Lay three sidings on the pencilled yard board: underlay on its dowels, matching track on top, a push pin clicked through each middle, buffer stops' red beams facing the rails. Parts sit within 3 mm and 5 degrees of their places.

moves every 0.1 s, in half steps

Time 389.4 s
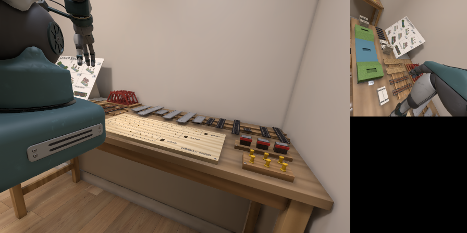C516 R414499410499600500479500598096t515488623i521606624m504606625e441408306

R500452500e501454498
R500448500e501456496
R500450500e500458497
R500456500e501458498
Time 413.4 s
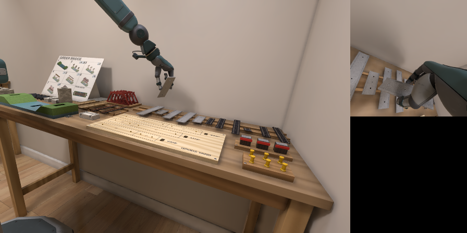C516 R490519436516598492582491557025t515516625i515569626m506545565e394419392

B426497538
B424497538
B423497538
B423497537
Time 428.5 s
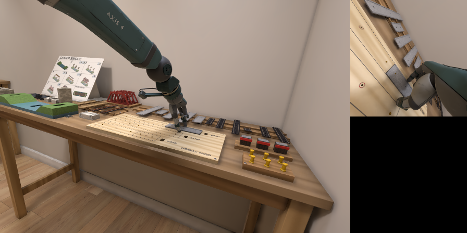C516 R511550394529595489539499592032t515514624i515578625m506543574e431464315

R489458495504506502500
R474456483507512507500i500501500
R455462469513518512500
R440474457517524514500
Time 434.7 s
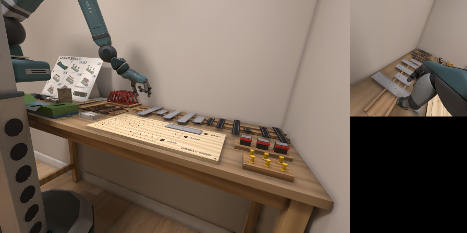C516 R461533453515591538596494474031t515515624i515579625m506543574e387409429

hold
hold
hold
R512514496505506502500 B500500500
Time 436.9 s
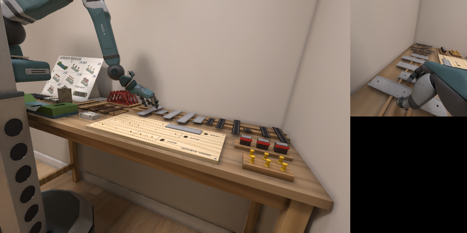C516 R471549459523583551592498461031t515515624i515579625m506543574e402424434

R501526506
R501518502
R500512500
R500508500
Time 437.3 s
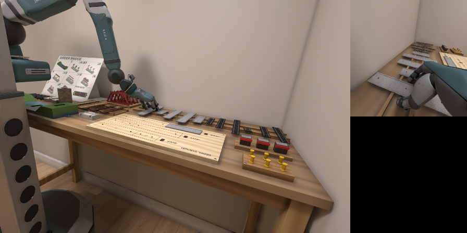C516 R472552459524582551592498461031t515515624i515579625m506543574e404428435

R500504500
hold
Rt500505500i500495500
hold
Rt500505500i500495500
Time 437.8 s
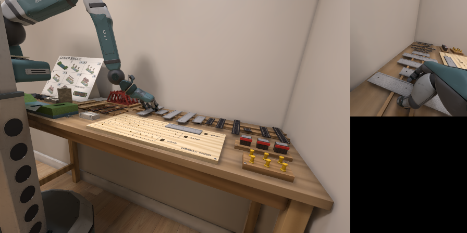C516 R472553459524582551592498461027t515518624i515576625m506543574e404428435

Rt500504500i500495500
Rt500504500i500495500
Rt500502500i500497500
Rt500506499i501495499m500500497
hold
Rt500508499i501493499m500500497
Rt500507499m500500497
Rm500500497
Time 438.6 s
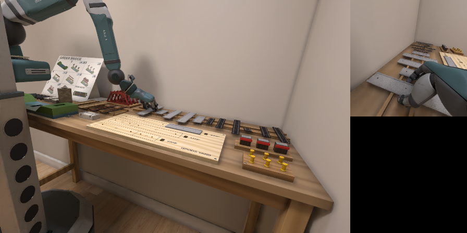C516 R472553459524582551592498461023t515520625i516573626m506544569e404428435

Rm500500497
hold
R500498500m500500497
R500486500
R500472500t500506499i500494499m500501498
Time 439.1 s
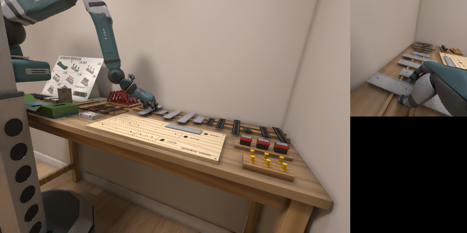C516 R472551459524582551592498461023t515520625i516573626m506544566e404427434

R501450502497496499500t500504499i500495499m500501500
R499436503491492500500m500500502
R497432508484484499500
R497440511478478498500t501506499
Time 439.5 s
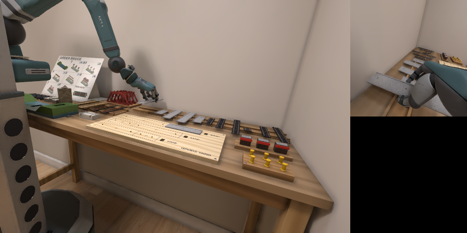C516 R471539460520586546595495468024t515519624i515572625m506544567e397418433

R498448513474474498500
R498454513475474500500
R499456514475474500500
R499456514474474498500
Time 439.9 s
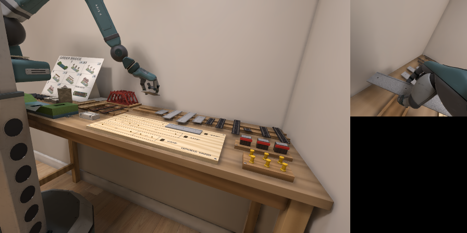C516 R471529462514593533599490488023t516520624i515573625m506544567e389411433

R499456514476474497500
R498456513477474499500
R496458514477472499500
R496458514476472497500
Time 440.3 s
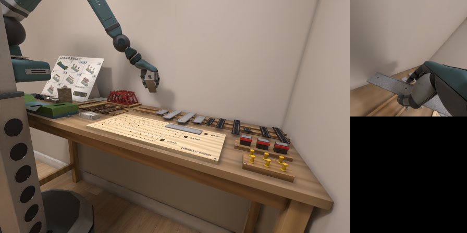C516 R470521464511598518599488509023t516520624i515573625m506544567e383406432

R496458514476472497500
R498460513477472499500
R497466511481476499500
R498474510486482499500
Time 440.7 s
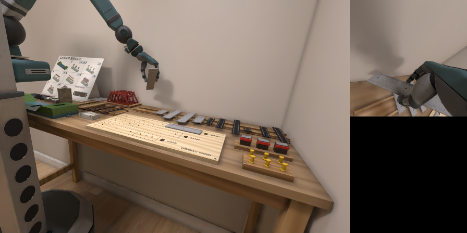C516 R469513465510599505595489528023t516520624i515573625m506544567e378403432

R498484505493490499500
hold
hold
hold
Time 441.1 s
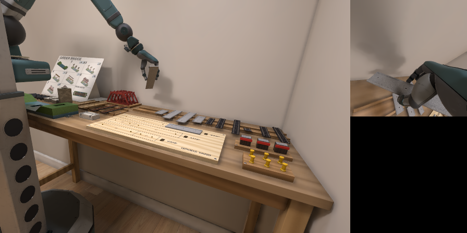C516 R469512466510599503594489531023t516520624i515573625m506544567e376402432

B498500501
B493500504
B485500509
B476500514
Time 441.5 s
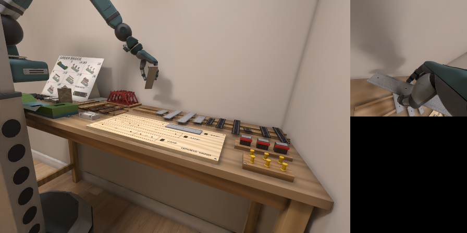C516 R468512465510599503594489533023t516520624i515573625m506544567e376403429

B467500518
B459499521
R500500500 B452499526
B447499529
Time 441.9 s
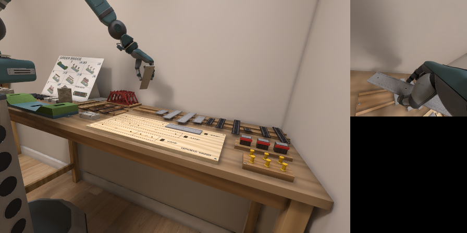C516 R463512456510599504591489539023t516520624i515573625m506544567e374403416

B441498532
B436498536
R498498501 B432498538
B429498539
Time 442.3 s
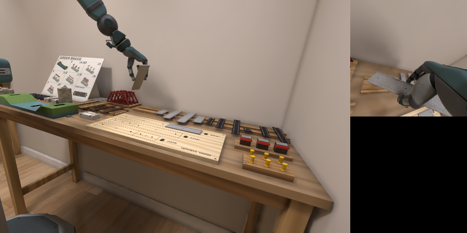C516 R458512442509599505587489548023t516520624i515573625m506544567e373403394

B426497542
B425497543
B425497542
B427497540
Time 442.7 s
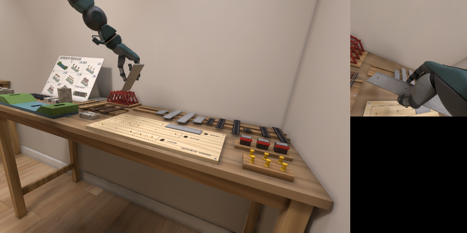C516 R453512426509599506580489559023t516520624i515573625m506544567e375402368

Rm500500501 B428497540
Rt500505499 B431497538
B435498535
B440498533
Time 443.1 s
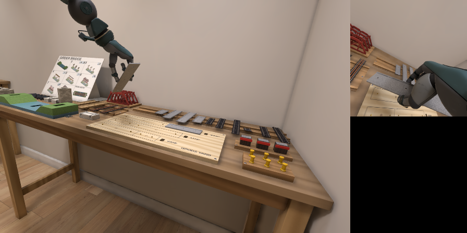C516 R450512410508599507573489567023t516520624i515573625m506544568e379402344

B446498530
B451498528
B458499522
R502502500 B466499518
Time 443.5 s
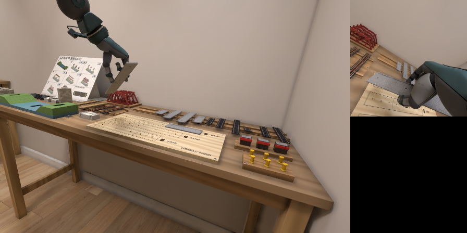C516 R450512399507599508568489572023t516520624i515573625m506544568e384402327

B474499514
B482499510
B491500504
hold
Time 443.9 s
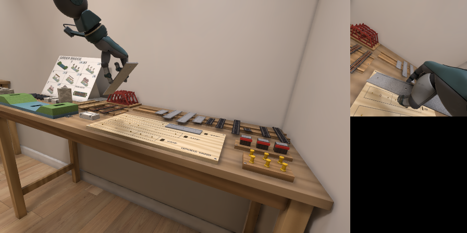C516 R450512395507599508567489574023t516520624i515573625m506544568e387403320

hold
hold
hold
hold
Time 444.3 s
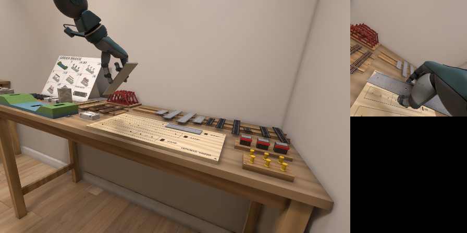C516 R450512396507599508566489574023t516520624i515573625m506544568e387403320

hold
hold
hold
R507506514496494498500
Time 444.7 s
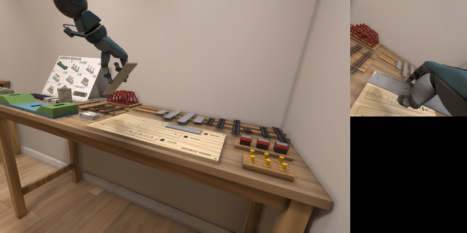C516 R450512396507599508566489574023t516520624i515573625m506544568e386403320

R517512531492486494500
R520518541488482492500
R522518543488482492500
R520516541490482492500
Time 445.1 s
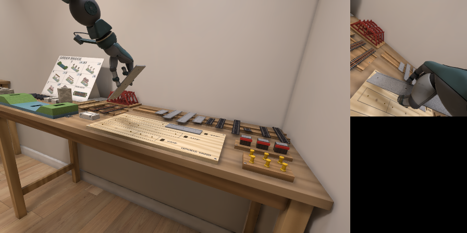C516 R454516404512599501556492583023t516520624i515573625m506544568e391407326

R520516543490482490500
R522520547488480490500
R524522549488478490500
R520518543490482492500
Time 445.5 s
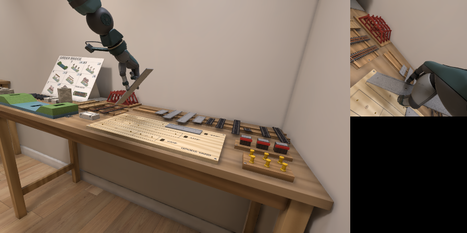C516 R459520413519598495543496590023t516520624i515573625m506544568e395414333

R513512531492486494500
R505504516
hold
hold
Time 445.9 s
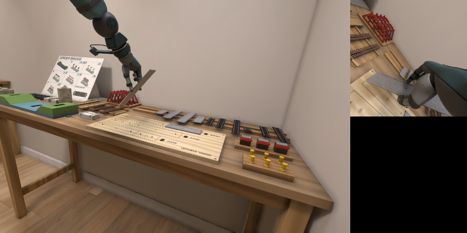C516 R461521416522597493539498592023t516520624i515573625m506544568e397417336

hold
hold
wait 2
R500520504500498498500
R502540508
